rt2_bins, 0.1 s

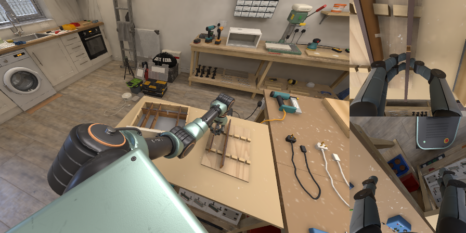R 237 -264 61, 1 -7 -100, -1 100 -7, 126, tips 0 -75 146, 12 74 147, -12 74 147. L 626 282 75, 0 0 -100, -44 90 0, 2, tips 0 10 145, 12 -9 147, -12 -9 147. Base. Head 49 45. Camera 107 61 721, 46 53 -71, 75 -66 0

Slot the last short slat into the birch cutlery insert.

0 128 128 128 128 128 128 0 128 128 128 128 128 128 128 128 128 128 129 142 128 128 128 255 128 128 128 128 128 128 128 128 128 128 128 128 128 128
